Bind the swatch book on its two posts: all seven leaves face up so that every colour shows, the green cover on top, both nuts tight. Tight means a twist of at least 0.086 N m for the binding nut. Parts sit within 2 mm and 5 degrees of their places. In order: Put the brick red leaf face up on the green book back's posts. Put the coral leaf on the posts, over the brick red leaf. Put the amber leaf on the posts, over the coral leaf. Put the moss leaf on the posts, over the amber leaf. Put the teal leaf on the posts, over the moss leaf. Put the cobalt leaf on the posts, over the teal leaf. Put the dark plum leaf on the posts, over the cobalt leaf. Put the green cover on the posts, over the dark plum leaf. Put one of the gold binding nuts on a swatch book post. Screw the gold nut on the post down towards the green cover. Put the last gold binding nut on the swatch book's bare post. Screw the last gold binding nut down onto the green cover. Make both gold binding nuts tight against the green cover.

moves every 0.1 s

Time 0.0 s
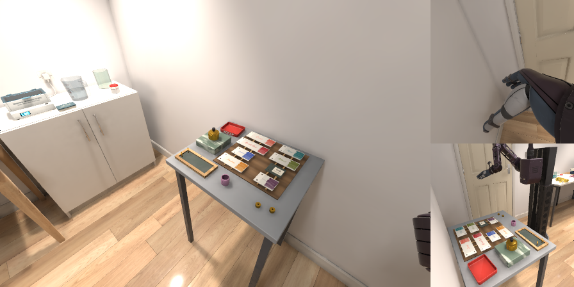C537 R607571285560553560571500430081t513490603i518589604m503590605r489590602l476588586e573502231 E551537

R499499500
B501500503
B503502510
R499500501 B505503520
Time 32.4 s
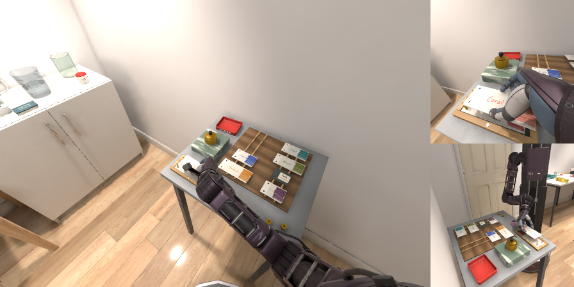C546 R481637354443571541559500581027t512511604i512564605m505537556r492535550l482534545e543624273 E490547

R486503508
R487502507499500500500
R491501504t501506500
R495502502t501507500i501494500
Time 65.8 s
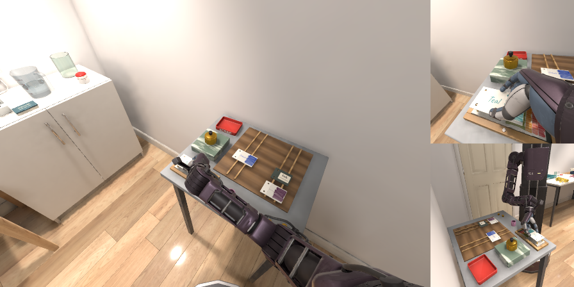C546 R475637358444572540559501581026t512511605i513564605m505537556r492535549l482534545e538621281 E490547

R497501501
R499502500
R499503499
R499503499
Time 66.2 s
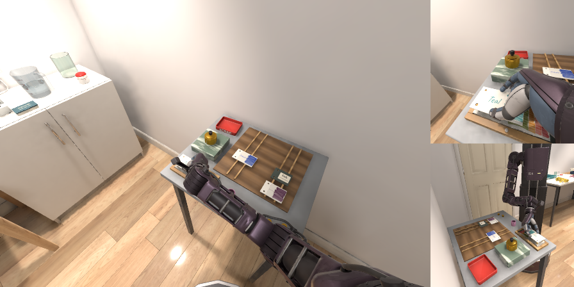C546 R474638359444572540559501581026t512511605i513564605m505537556r492535549l482534545e537621281 E490547

R500504499
R500504500
hold
hold
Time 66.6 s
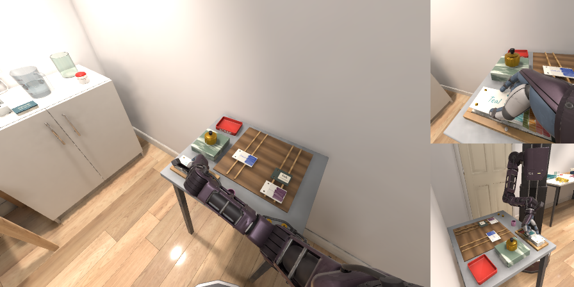C546 R474640359444572540559500581026t512511605i513564605m505537556r492535549l482534545e537621281 E490547

R499500499
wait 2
R499501499
R499503499
R499504499
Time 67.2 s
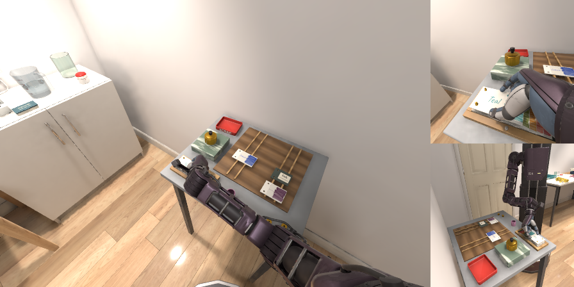C546 R474641359444572540559500581026t512511605i513564605m505537556r492535549l482534545e537621281 E490547

R499504499
R499505499
R500504500
R500503500
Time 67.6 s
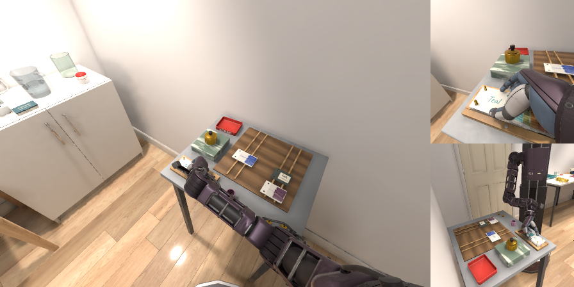C546 R474643359444572540559501581026t512511605i513564605m505537556r492535549l482534545e537621280 E490547

R500502499499500500500r500500501
R499501499t500503500i500498500m500500501
Rt500498500i500505500m500500504r500500502l501499502
Rt500495500i499509500m500500505r500498504l500499503
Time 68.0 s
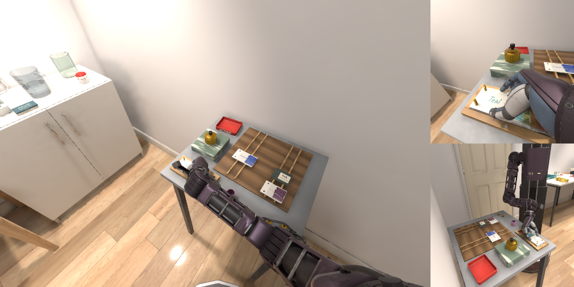C546 R474643359444573540559501581026t513511605i513564605m505537558r492535550l482534546e537621280 E490547

Rt500494500i500510500m500500505
Ri500506500r500499504
Rr500500502l500500501
hold
hold
Rl501500501
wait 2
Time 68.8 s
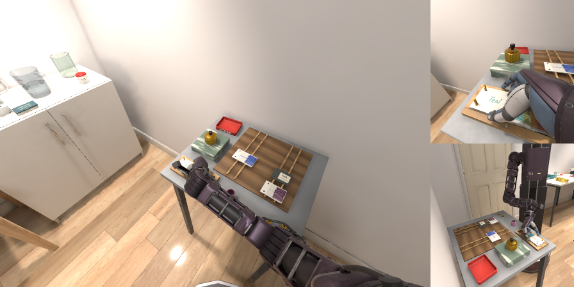C546 R474643359444573540559501581037t512505605i513573605m505537562r492534555l482533550e537621280 E490547

R500491499
R504483499e506497505
R515481496501500500500e518498502
R528485494e528500496
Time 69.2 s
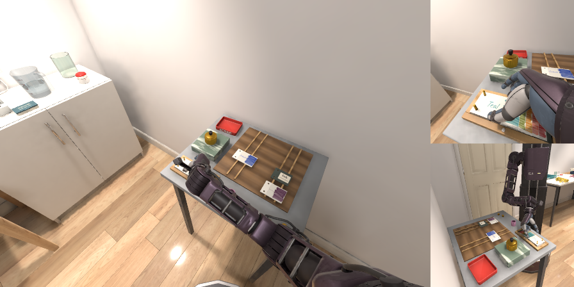C546 R477638358444572540559501581037t512505605i513573605m505537562r492534555l482533550e541621281 E490547

R540491492502500501500e538501489
R546497492502500502500e544499485
R549500497502500502500e545495486
R549501504e542491490
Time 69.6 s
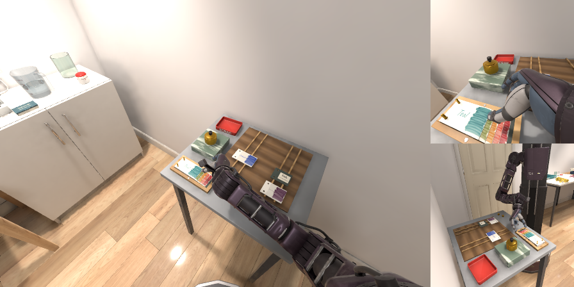C546 R495635356442570542559500581037t512505605i513573605m505537562r492534555l482533550e558620276 E490547

R546502512e537487496
R544502519e532485501
R543503523e528483503
R541503524e524483505
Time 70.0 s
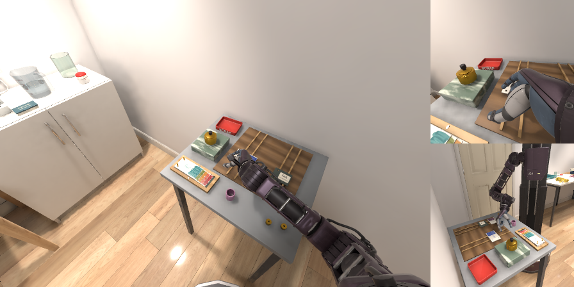C546 R515637363442570542559500581037t512505605i513573605m505537562r492534555l482533550e572614275 E490547

R537502522e520484505
R530501517e515487504
R522501513e511491503
R514501508e506494502
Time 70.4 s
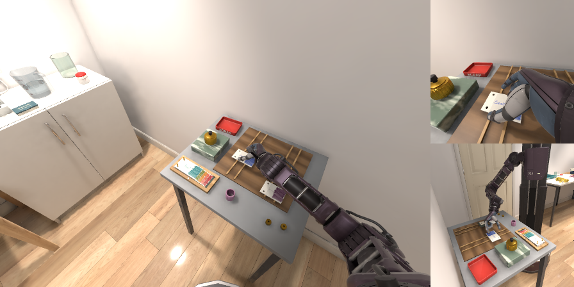C546 R529637371442570542559500581037t512505605i513573605m505537562r492534555l482533550e579608277 E490547

R507500504e503497501
Re501499500
hold
hold
hold
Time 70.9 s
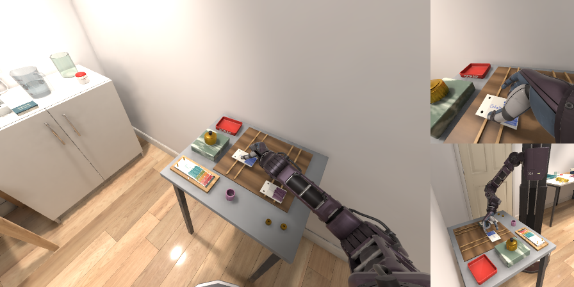C546 R531638372442570542559500581037t512505605i513573605m505537562r492534555l482533550e579607277 E490547

R498506500
R498512500
R498514499501501500500
R499513499t500503500i500496500
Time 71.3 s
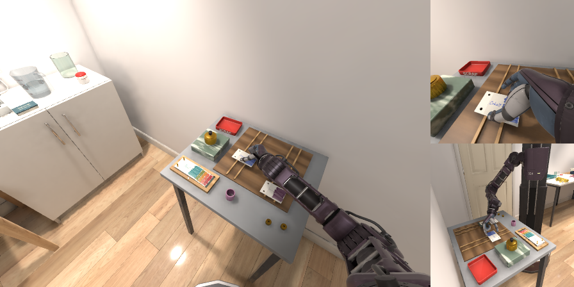C546 R530642372442570543559500581037t512505605i513573605m505537562r492534555l482533550e578609276 E490547

R499510499
R499506500t500503500i500495500
R499503500t500503500i500495500
Rt500503500i500495500
